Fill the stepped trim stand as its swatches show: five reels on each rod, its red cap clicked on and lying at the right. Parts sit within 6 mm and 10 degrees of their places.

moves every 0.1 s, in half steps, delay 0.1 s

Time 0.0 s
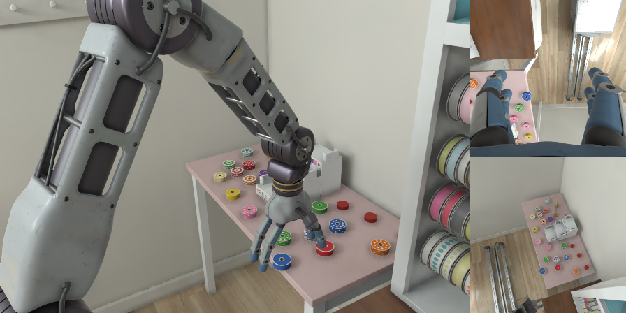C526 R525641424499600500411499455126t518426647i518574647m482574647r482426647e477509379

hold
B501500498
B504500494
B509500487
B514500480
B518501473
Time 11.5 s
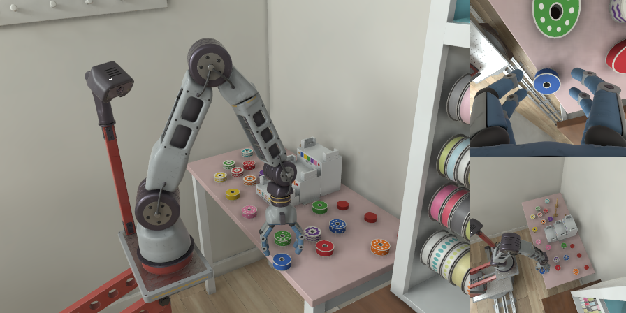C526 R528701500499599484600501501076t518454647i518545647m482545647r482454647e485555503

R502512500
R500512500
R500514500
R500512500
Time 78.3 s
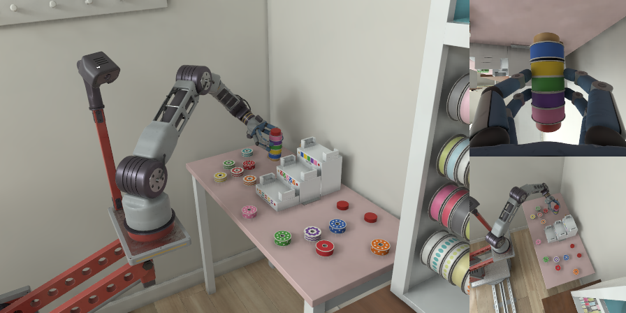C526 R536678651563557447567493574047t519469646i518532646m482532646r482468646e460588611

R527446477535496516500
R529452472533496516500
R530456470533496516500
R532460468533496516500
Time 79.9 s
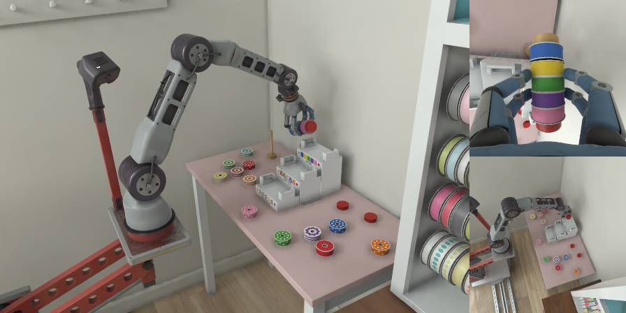C526 R563653627529591531572458555047t519469646i518532646m482532646r482468646e468561563

R547502449535496514500
R547508449533496514500
R544516454529496512500
R530522466518496507500
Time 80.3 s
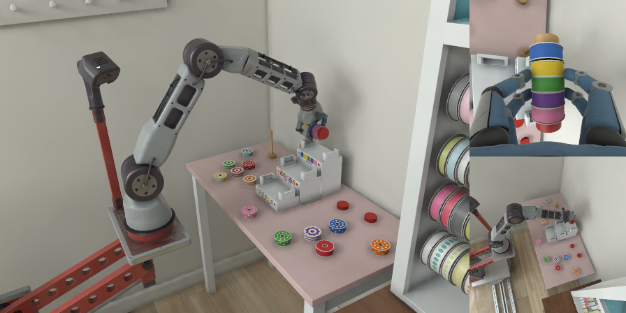C526 R573654616517582555576453545047t519469646i518531646m482532646r482468646e481566554

R517522481508498504500
R506514494
hold
hold
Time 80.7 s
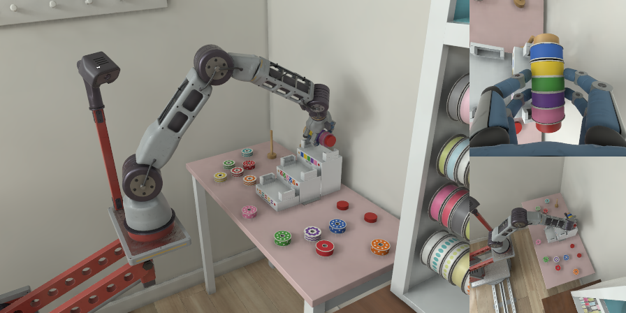C526 R576657612515579560577453543047t519469646i518531646m482532646r482468646e484568552

hold
R500502500498502498500
R500506498494506496500
R500508498492506494500
R502508498494504494500
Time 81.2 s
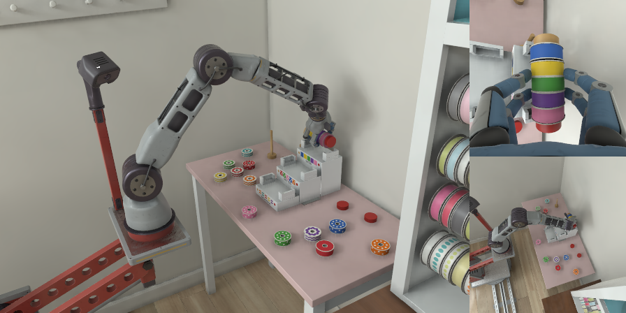C526 R577658612517580558577453543047t519469646i518531646m482532646r482468646e483568553

R502510500496502498500
R500510500
R498510502
R498510502
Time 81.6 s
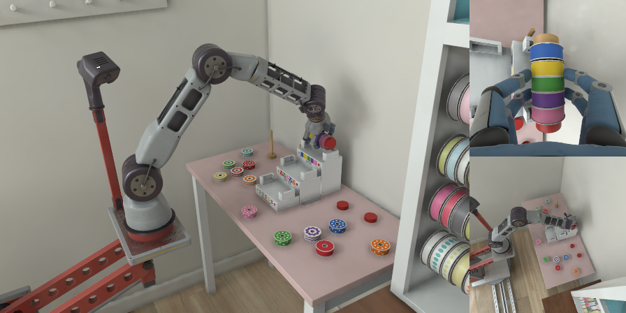C526 R577660612519581555577453543047t519469646i518531646m482532646r482468646e483567554

R498510504502500500500
R500510502504500502500
R500510500504500502500
R500512498504500502500
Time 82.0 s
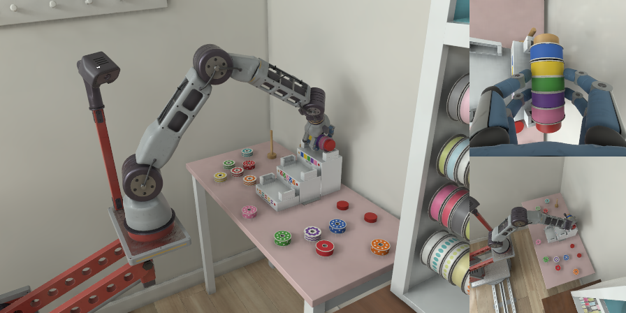C526 R576662613519580556577452542047t519469646i518531646m482532646r482468646e484568554

R500512498504500502500
R500512498506500504500
R500512500506500504500
hold
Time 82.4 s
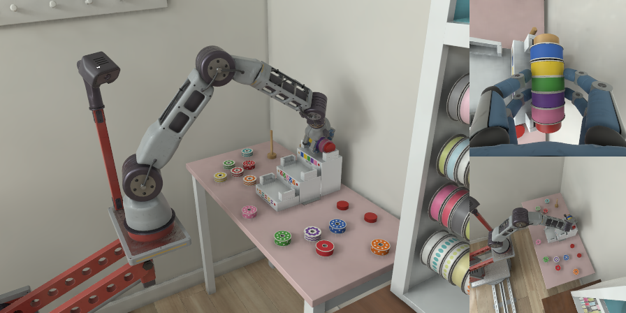C526 R576665612517578560578452540047t519469646i518531646m482532646r482468646e486570553

R500504500
hold
hold
R500500498t500514497i500478494m500478494r500521495
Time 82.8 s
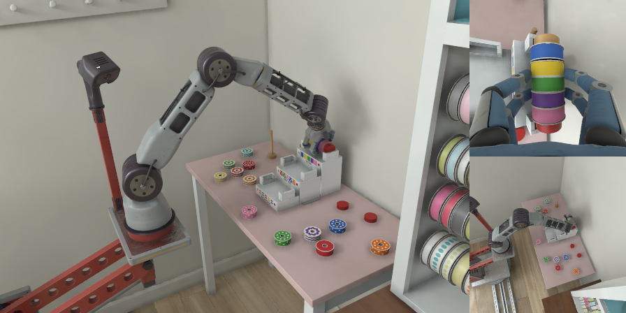C526 R577666612517578560578452540047t519469646i518531646m482532646r482468646e486570553

Rt500506499i500491498m500490498r500509498
Rt500499500i500500501m500500501r500500501
Ri500501500m500501500r500499500
hold
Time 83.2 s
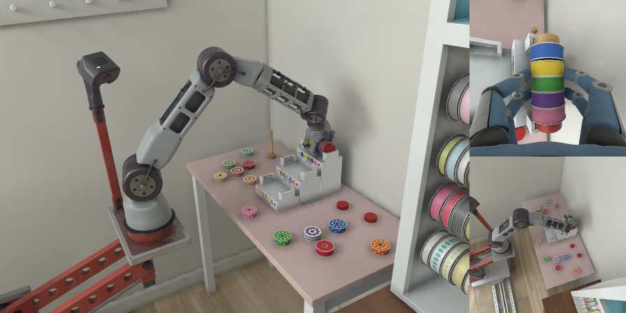C526 R577666612517578560578452540050t519467646i518533647m482534647r482466646e486570553

R500498500t500500499i500500499m500500499r500500499
R492484496t500498500i500502500m500501500r500499500
R483466491t500494500i500506500m500506500r500495500
R473448487t500490501i500509500m500510500r500490500
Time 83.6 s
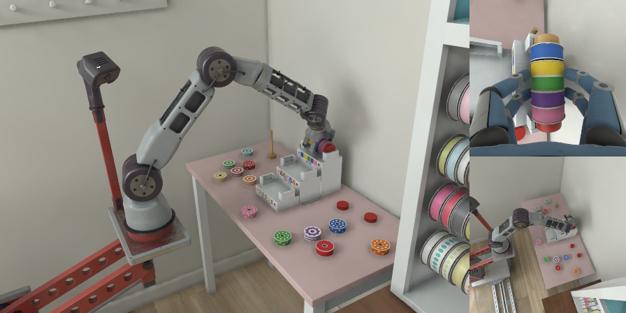C526 R576665612517578560578452540052t519466646i518534646m482535646r482465646e485569553

R465444488t500489501i500511500m500512500r500488500
R444462497494498500500m500507500r500492500
R426490508488498503500r500497500
R411514521482496503500
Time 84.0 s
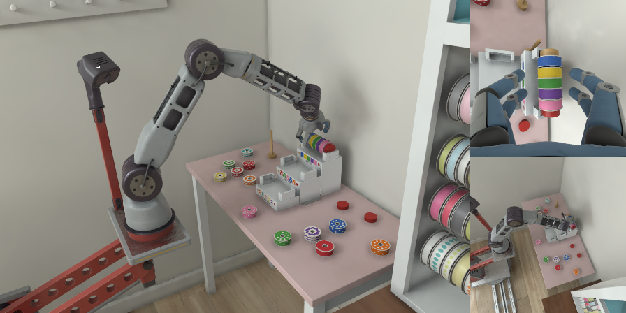C526 R566655610516580558578453542075t519454647i518545646m482546647r482454646e473560551

R403528525476494505500
R401536529472492506500
R403542529470492504500
R404546531468492504500
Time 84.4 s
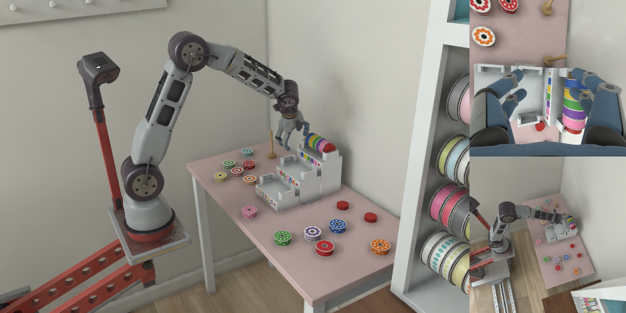C526 R549660614512588547578462551076t519454647i518546646m482546647r482454646e465557554

R406548531468492502500
R408550531466494502500
R410552531466494502500
R412558531468492500500
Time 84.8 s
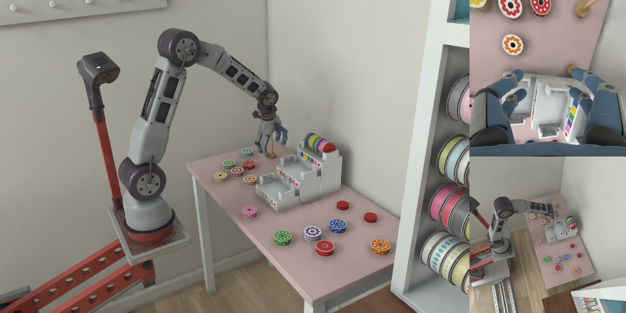C526 R528670620509596526575476562076t519454647i518546646m482546647r482454646e458555561

R413562529468492500500
R419570526470494500500
R431578524472494500500
R449586519476494497500
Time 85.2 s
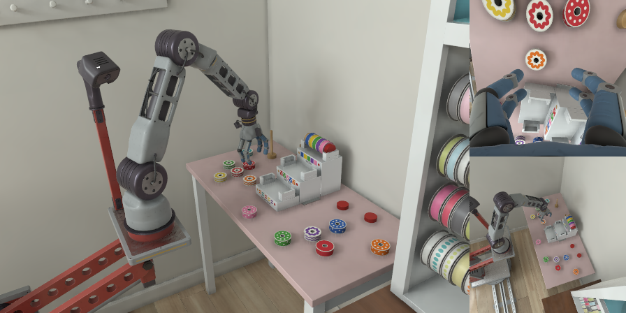C526 R508686626509600501571493570076t519454647i518546646m482546647r482454646e456559576

R469584512480496497500
R484566505488498499500
R496542502
R500520500
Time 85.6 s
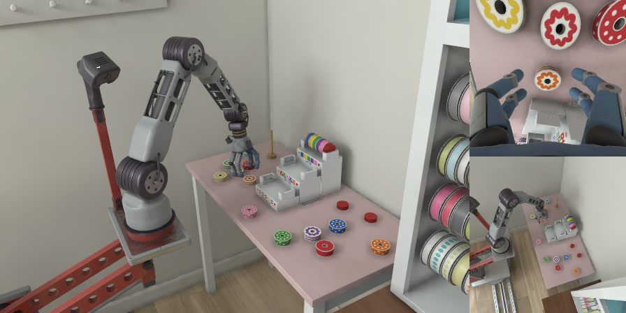C526 R502701627511599489569501572076t519454647i518546646m482546647r482454646e459566586

hold
hold
hold
R500516502t500501500i500498500m500498500r500502500
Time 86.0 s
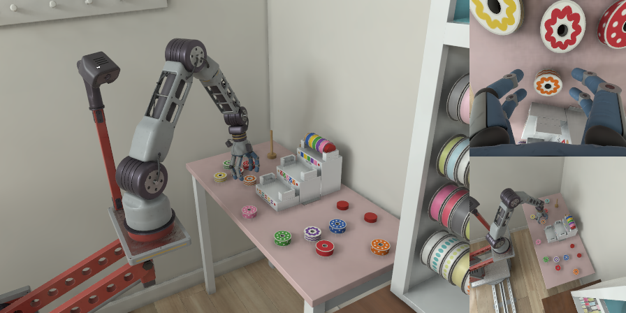C526 R503703627511599489569501572076t519454647i518546646m482546647r482454646e459567587

R500532502t500505500i500495500m500495500r500506500
R500532500t500508500i500491500m500491500r500509500
R498522498t500511500i500489500m500489500r500511500
R500510500500498500500t500511500i500488500m500488500r500512500
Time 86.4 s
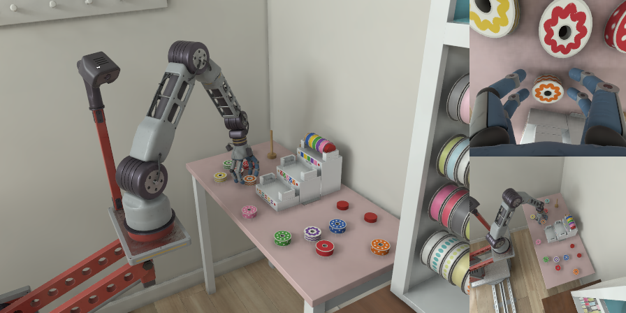C526 R503708627511599489569501572065t519460647i518540646m482540647r482460646e461569589

Rt500511500i500488500m500488500r500512500
Rt500511500i500488500m500501500r500499500
R500498500t500511500i500488500m500501500r500499500
R500484500t500502499i500498499m500495499r500505499
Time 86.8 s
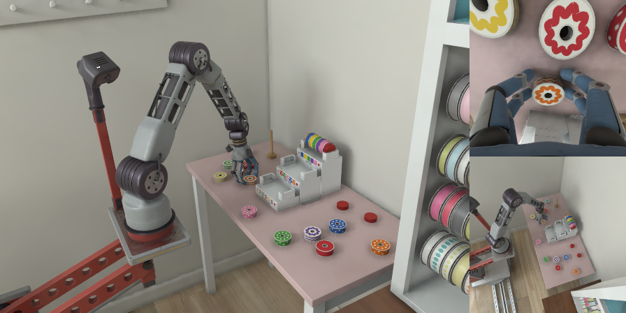C526 R503709627511599489568501573037t519473647i518526647m482536647r482465647e462570590

R500464504t500504497i500493497m500485497r500515497
R507436514500494500500t500509495i500486494m500475494r500524494
R513420527500488500500t500514494i500480492m500470491r500529491
R521420547500484500500t500511496
